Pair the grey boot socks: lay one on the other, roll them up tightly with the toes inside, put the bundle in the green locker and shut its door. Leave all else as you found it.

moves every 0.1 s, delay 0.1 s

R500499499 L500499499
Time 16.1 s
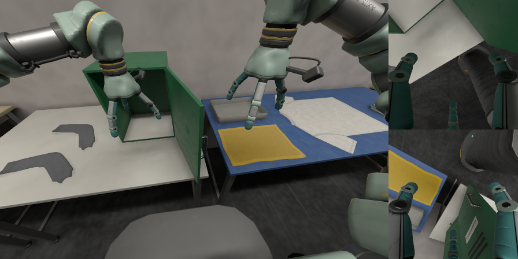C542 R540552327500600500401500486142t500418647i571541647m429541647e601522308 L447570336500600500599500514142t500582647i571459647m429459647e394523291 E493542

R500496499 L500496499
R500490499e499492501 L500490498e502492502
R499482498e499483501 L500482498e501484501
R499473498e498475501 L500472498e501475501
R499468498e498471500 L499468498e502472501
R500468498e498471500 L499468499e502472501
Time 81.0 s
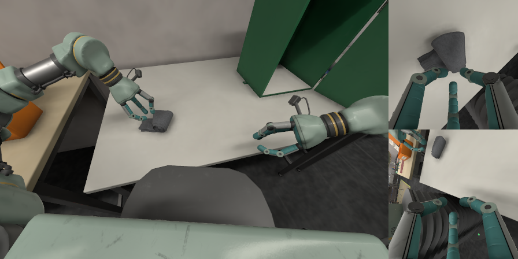C552 R550588306421561512560580491029t500477646i519512647m480511647e645557246 L451593338540591498591460515025t500522647i517490646m483490647e376553294 E503552

R459501527 L490499501501505491500t500498500i499501500m502501500
R459501527 L490499501501505490500t500493499i496502498m505502498
R459501527500499501500 L490499502501505490500t500490498i491505496m509505496
R459501527500499501500 L490499502500506490500t500498501i500499501m499499501
R459501527501499501500 L490500502500506490500t500501501i503498502m496498502
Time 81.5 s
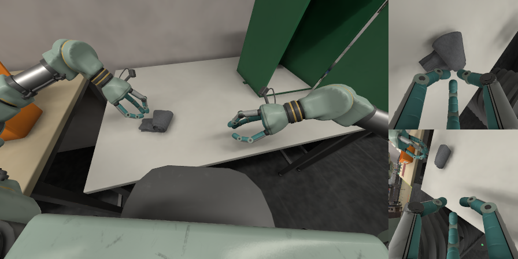C552 R532589318420559511558581492029t500477646i519512647m480511647e637562269 L447593339553585495585448507011t500516645i511494644m490494644e373556289 E503552

R459501526501499501500 L491501501501506490500
R459501526501499501500 L491502501501506491500
R459501526500499502500 L491502501501506491500
R459500527 L491503501500506491500
R460501527501499501500 L492504501501505490500
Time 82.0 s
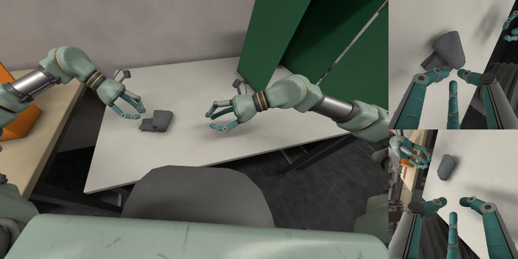C552 R514590330419557509557582493029t500477646i519512647m480511647e624566289 L444594340564577491577436499019t500518646i515491646m485491647e371559286 E503552

R459502525501499501500 L492506501501505490500
R458505523 L493507501501505490500
R457509519 L493510500501506491500
R457513516501500501500e462506526 L494513500501506491500
R458517510e463510522 L495516499501506491500
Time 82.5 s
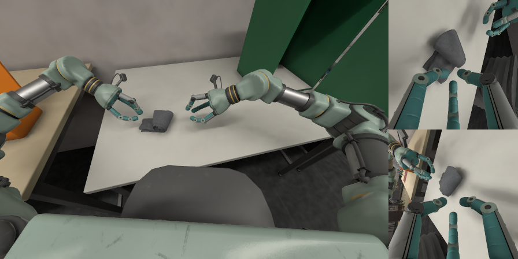C552 R495593341418557508556583494029t500477646i519512647m480511647e608569304 L440597341573567486566425492019t500518646i515491646m485491647e370563284 E503552

R458521505e465513518 L495519499500506490500
R464520501 L496517499500505491500
R471517499 L497514499500504493500
R483510499 L499508499501502496500
R492505498
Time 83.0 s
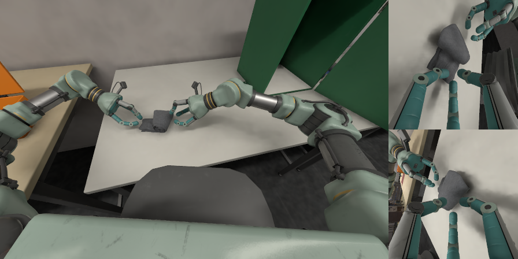C552 R479602343418556508556583495029t500477646i519512647m480511647e594574311 L438605341580557480555418487019t500518646i515491646m485491647e371568284 E503552

L501500499
hold
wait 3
L502498499
L503498499
hold
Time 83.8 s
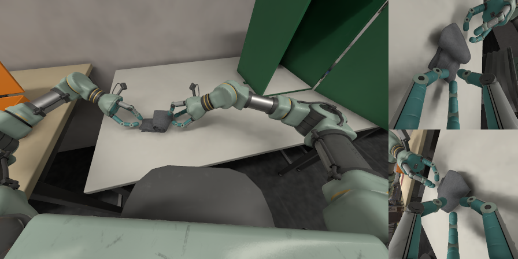C552 R478603342418556509556583495029t500477646i519512647m480511647e592575312 L438605341581556480554417487019t500518646i515491646m485491647e371569284 E503552

hold
hold
R498505499 L502506499t500499500i499501500m501501500
R495512498 L502514500t500496500i496502500m504502500
R488519498 L502518500
R482519499500499500500 L501516499t500496500i496502500m504502500
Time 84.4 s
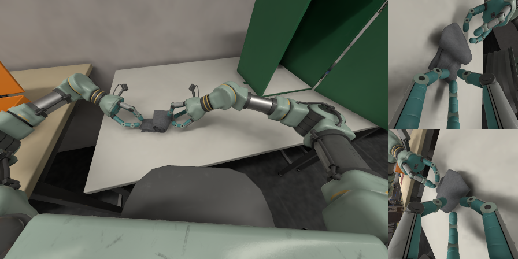C552 R477604342418556509556583495029t500477646i519512647m480511647e591576312 L439608341581556480554417487017t500517646i515492647m486492647e372570285 E503552

R475510500500498500500 L501509499t500497499i496503498m504503498
R472499501500498500500 Lt500498500i499501500m501501500
R471488501500497500500 L501501499t500498499i497500499m504502498
R471482501500496500500 Lt500501501i501497502m499499501
R471481501500496500500 Lt500500501
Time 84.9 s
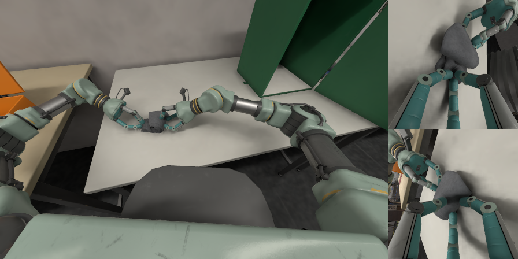C552 R467608343417556506556583496029t500477646i519512647m480511647e581578315 L439612341581556480554417487006t500512646i510497645m490495646e373572285 E503552

R470483501500495500500 Lm498498501
R469487501500495500500 Li502495502
R469490501500495500500 L500499498m499498501
R468494500501496501500 L495495499i502494502m499497501
R467498499501496501500 L487492499
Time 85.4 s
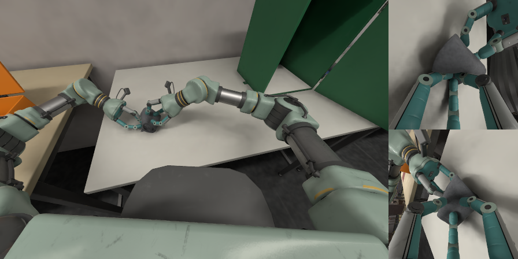C552 R453602344417556500556583500029t500477646i519512647m480512647e568574319 L439612341581556480554417487006t500512647i510497646m490495646e373572285 E503552

R467503498 L477489499t500501500i502494502m499498501
R469506498500498500500 L471489499m499500500
R474508498i501500500 L473491499m500501500
R481508498 L480494499t500504501i500501500
R489506498m499501500 L489496499i499503499
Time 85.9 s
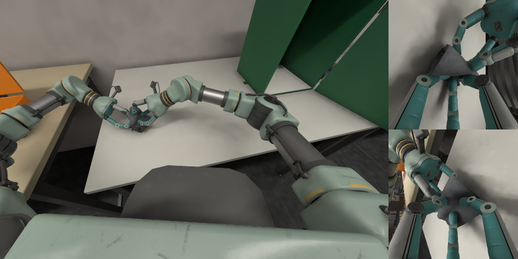C552 R440603343417556497556583502029t500477646i519511647m481511646e554575320 L430609341581556481554417487009t500510645i512490648m489493647e371569283 E503552

Lt500505502
Lt500505502
Lt500506503
Rm499502501
hold
L502498498t500506502
Ri501502500m499503501
Rt500500501
Ri501502501m499503502
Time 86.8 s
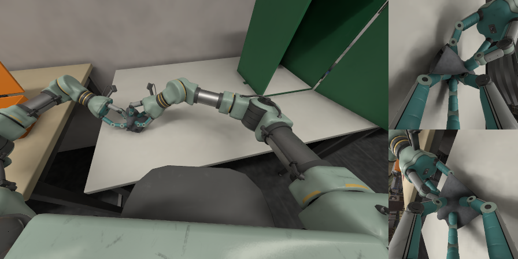C552 R437605343417556497556583502029t500477647i520511646m481511646e551575319 L426609341580556481555417487009t500512646i511493647m489493647e370568282 E503552

Lt500506503
hold
Lt500507503
Rt500499500m498502501
Rt500503499i498499500m502500500 Lt500509503i502499500m498499500
Rt500506500i495497500m505497500 L497497499t500519502i509495500m491495500
L490496499t500530500i516491500m484491500
Rt500505500i495497500m505497500 L480492499500500502500t500540498i522488500m478488500
R500499499t500506499i495497499m506497499 L474487499500499504500t500545495i525486500m476486500
R500493499t500506499i495497499m506497499 L477479499501498509500t500542494i527485500m475486500
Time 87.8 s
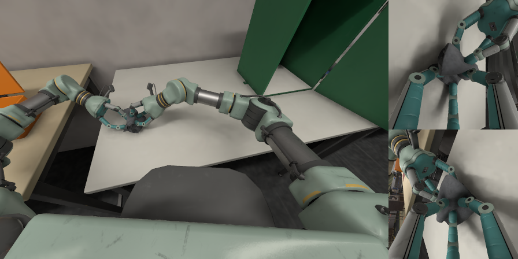C552 R437605343417556497556583502020t500483647i516509647m484509647e551575319 L423608341580556480555417487043t500534646i524486647m476486647e370567282 E503552

R501483499t500505500i495497500m506497500 L486474498502497515500t500525498i526485500m475486500
R508472496t500504500i496498500m505498500 L497471498503496519500t500508503i522487500m477487500
R516465492500501500500t500504500i496498500m505498500 L503471498503495520500i514492499m485491499
R532470486t500505500i495497500m505497500 L505478499503496517500t500497503
R545480479500502499500t500505500m505497500 L507487499502497513500
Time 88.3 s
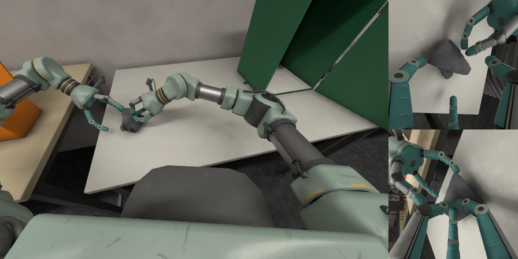C552 R439598342417556497556583502005t500490647i510506647m491505647e554571320 L417599341567572485571431488123t500573645i559466647m441466647e368559279 E503552

R556491475500502499500t500505500i495497500m505497500 L507494499501498510500t500499501
R559495472500503499500t500506500i494497500m506496499 L507496499501498509500
R560496472t500505498i494497497m506496496 L507497499501498508500
R560496471500502499500i494497497m505497497 L507497499502498508500
R560496472499502499500t500503498i496498498m503498498 L506497500502498508500
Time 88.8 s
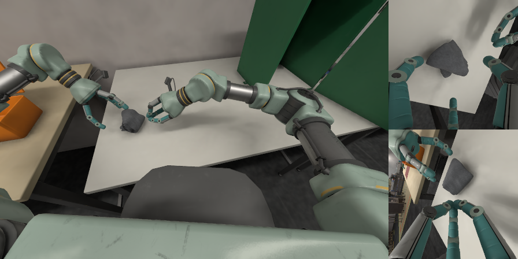C552 R461593333418557500557582500000t500493649i507504649m494504649e578568318 L419596341555583489582444490125t500571647i561465646m439465646e367556280 E503552

R560496472499502498500t500504498i495497497m505497497 L507496499501498508500
R559496472499502499500i494496497 L507496499501498508500
R559496472500502499500 L507496499501498508500
R560497472500502499500m505496497 L506497499501498508500
R560496472500502498500 L506497499501498508500
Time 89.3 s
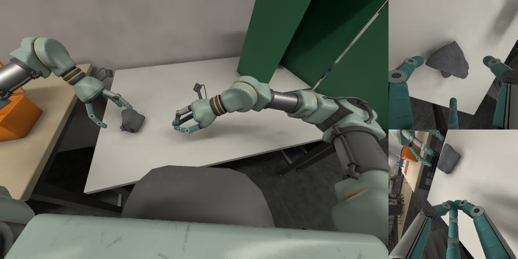C552 R487591322419558503558581498000t500493648i507504648m494504648e603567307 L421595341545589492589455491125t500571647i561465646m439465646e368554282 E503552

R560496472500502498500 L507497499501499508500
R559496472499502499500e550490449 L507496499501499508500
R559496472499502499500 L507497499501498508500
R559496472500502499500 L506497500502498508500e506492508
R559496472500502499500 L506497500502498508500
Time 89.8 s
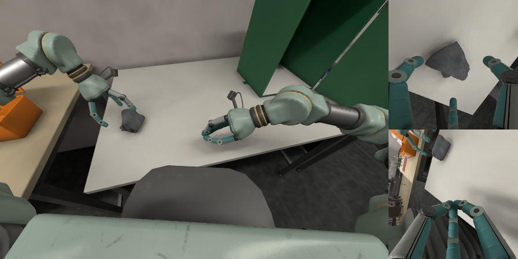C552 R513590311420560506559580495000t500493648i507504648m493504648e627563287 L423595342534594494594466493125t500571647i561465646m439465646e370552284 E503552

R559497472500503499500i495497497m505497497 L507497499501498508500
R559497472 L507497499501498508500
R559496473499502499500 L507497499501498508500
R559496473499502499500 L506497500501498508500
R558496473500502499500 L506497500501498508500
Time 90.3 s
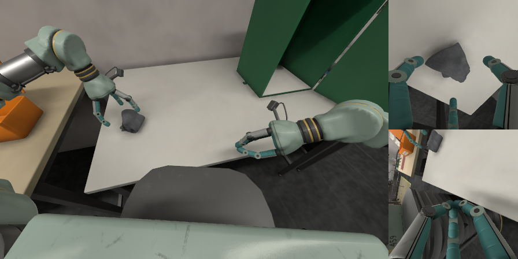C552 R539590299421561509560579493000t500493648i507504648m493504648e643558254 L425594342522597497597478496125t500571647i561465646m439465646e371550288 E503552

R558496472500502499500 L506497499501498508500
R559496472500502498500e499481427 L505497499502498508500
R559496473500502498500 L506497499502499508500
R559496473500502499500 L505498500501499508500
R558496473500502499500 L506497500501498508500
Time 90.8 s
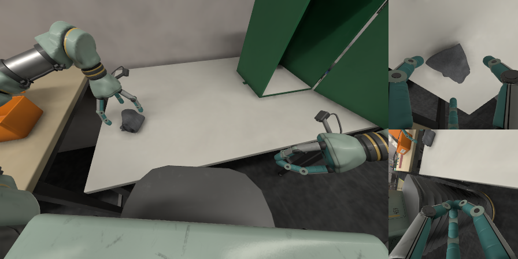C552 R565588288423562512562578490000t500493648i507504648m493504648e645548220 L427593343510599499599490498125t500571647i561465646m439465646e375547292 E503552

R558496473500502499500 L506497500501498508500
R558496473500502498500 L504498499501498506500
R558496473500502499500
R550496476500502499500m505497497 L500499499500500501500
R540497480
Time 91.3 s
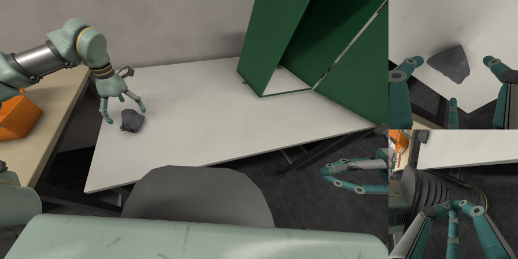C552 R591587277424563515562577488000t500493648i507504648m493504648e639542198 L429593343500600500600500501125t500571647i561465646m439465646e378544296 E503552

R524498487
R511499494500500499500t500504497
R503499498
Ri494497497m506497497
Rt500505497i493496496m507496496
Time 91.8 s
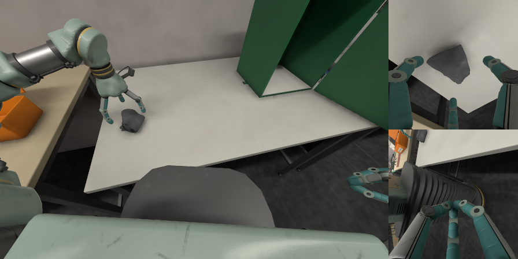C552 R602586273425564516562577487000t500493647i507504648m494504648e637540194 L429593343500600500600500500125t500571647i561465646m439465646e378544296 E503552

L499499499
hold
Ri493497496 L498499499
R498499500 L498500499
L498500499
hold
Ri494497496
Rm506497496
hold
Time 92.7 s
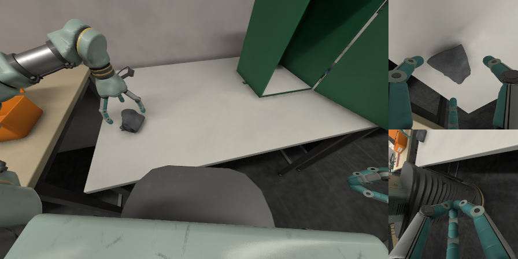C552 R602586273425564516563577487000t500493647i507504647m494504648e637540194 L429593343500600500600500500125t500571647i561465646m439465646e378545296 E503552

L498501499
L495506499
Rt500504498 L492513500
Ri494497497 L490520500
R499499499 L491525500
L493527499
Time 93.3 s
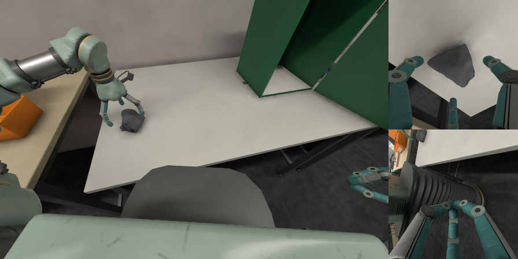C552 R602586273425564516563577487000t500493647i507504647m494504647e637540194 L426598343500600500600500500125t500571647i561465646m439465646e377547295 E503552

L496527499
L498526499
L500524499
L500519499
L500514499
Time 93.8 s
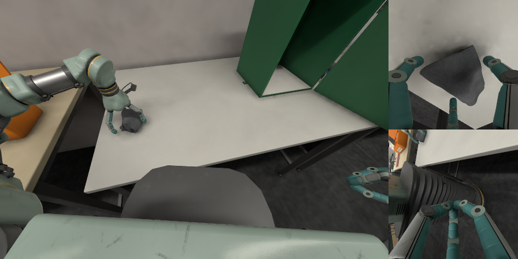C552 R602586273425564516563577487000t500493647i507504647m494504647e637540194 L425610343500600500600500500125t500571647i561465646m439465646e375553294 E503552

hold
hold
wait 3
Lt500493500i494504500m506504500
L499499499t500487500i489506500m511506500
Li489506500m511506500
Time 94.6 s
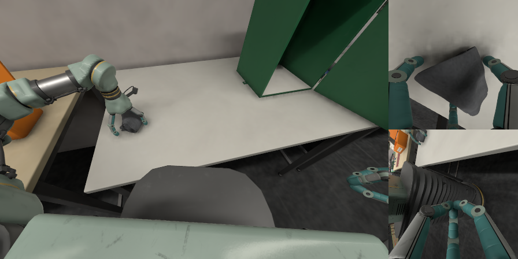C552 R602586273425564516563577487000t500493647i507504647m494504647e637540194 L425613343500600500600500500123t500570647i560465646m440465646e375555294 E503552

Rm505497497 Lt500493500i489506500m511506500
Rt500503498 Lt500496500i489506500m511506500
Lt500496500i489506500m511506500
Lt500494500i489506500m511506500
Lt500492500i490506500m510506500
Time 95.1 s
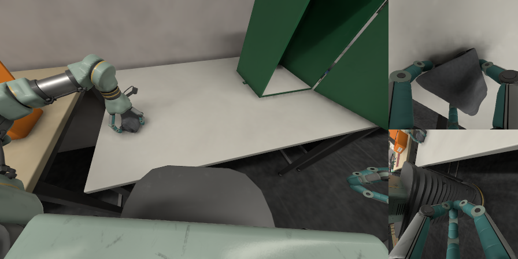C552 R602586273425564516563577487000t500493647i506504647m494504647e637540194 L425613343500600500600500500089t500557647i544475646m456474646e375555293 E503552

Rt500504498 Lt500491500i490506500m510506500
Lt500491500i490506500m510506500
Lt500488500i490506500m510506500
Lt500488500i490506500m510506500
Lt500488500i490506500m510506500
